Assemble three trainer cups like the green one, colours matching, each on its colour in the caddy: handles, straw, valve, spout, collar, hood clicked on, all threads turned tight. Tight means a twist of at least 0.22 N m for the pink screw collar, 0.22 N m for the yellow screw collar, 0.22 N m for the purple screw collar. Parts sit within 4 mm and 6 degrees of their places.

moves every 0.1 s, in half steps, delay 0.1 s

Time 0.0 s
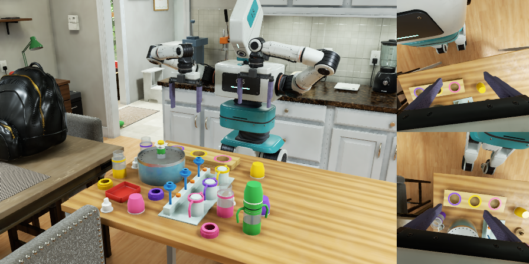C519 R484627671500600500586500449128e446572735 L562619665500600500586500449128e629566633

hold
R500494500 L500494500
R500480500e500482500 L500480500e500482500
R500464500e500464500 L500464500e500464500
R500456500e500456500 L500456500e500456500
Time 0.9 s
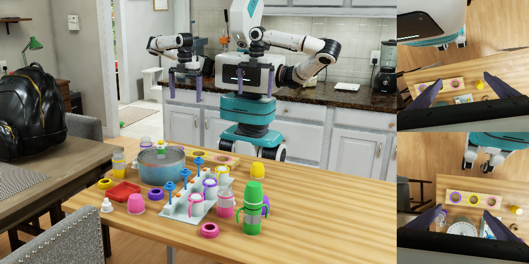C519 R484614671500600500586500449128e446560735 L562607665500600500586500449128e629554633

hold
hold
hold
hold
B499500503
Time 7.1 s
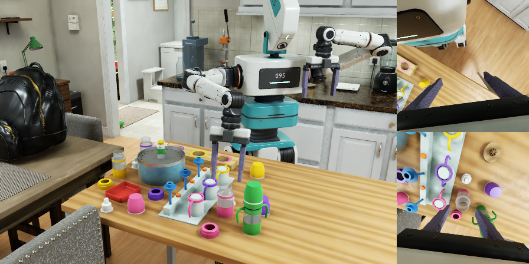C519 R522650538492597475596500471078e494582622 L632607657500600500597500523128e702554680

hold
hold
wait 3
R498516501
R499534503501502497500
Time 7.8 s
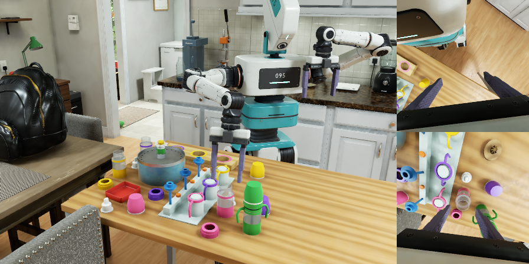C519 R522650538492597475596500471078e494582622 L632607657500600500597500523128e702554680

R499552503
R500560500500500500500
R500562500
R500554500e505518496
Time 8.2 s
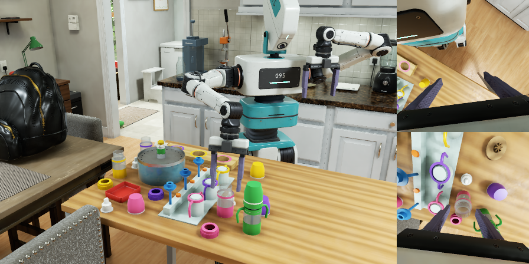C519 R522661538493597476596500470078e494587622 L632607657500600500597500523128e702554680

R500540500e504510498
R500524500
hold
hold
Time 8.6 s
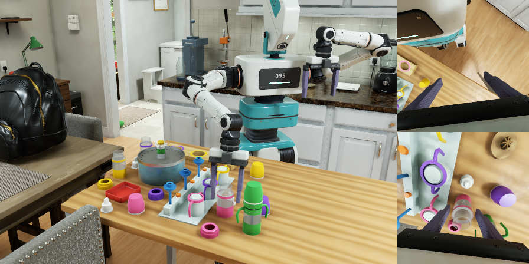C519 R522670538493597476596500471078e495590621 L632607657500600500597500523128e702554680

R500500500500500500471
hold
hold
hold
hold
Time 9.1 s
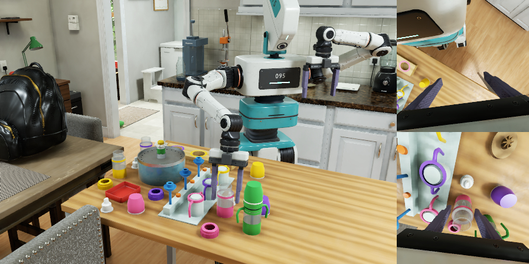C519 R522670538493597476596500471061e495590621 L632607657500600500597500523128e702554680

hold
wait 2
R500484500
R504466500
R522444506
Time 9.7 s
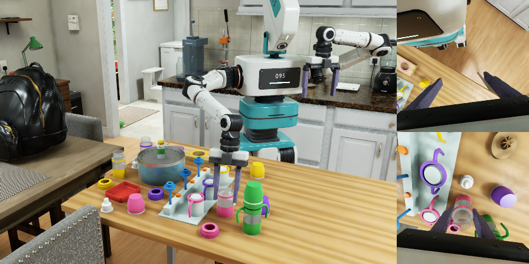C519 R522668538493597475596500471057e494588621 L632607657500600500597500523128e702554680

R545432516
R573436525
R592452530
R602470534
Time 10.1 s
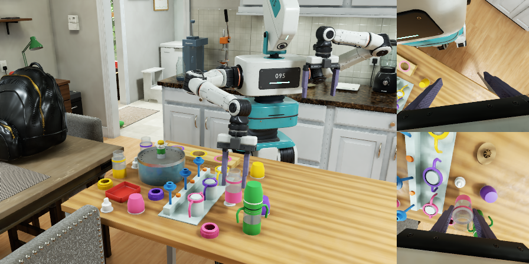C519 R531656542493597475596500471057e496583621 L632607657500600500597500523128e702554680

R607484536
R607498536e555486482
R607510536
R605526535
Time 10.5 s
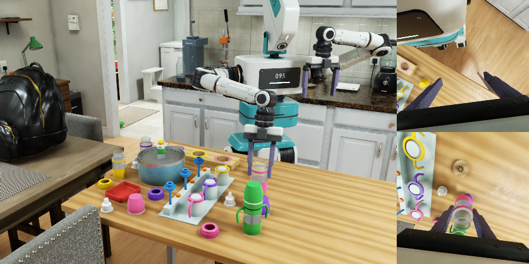C519 R557652550492597475595500470057e509579617 L632607657500600500597500523128e702554680

R598540534
R577550525
R552556518
R527550508
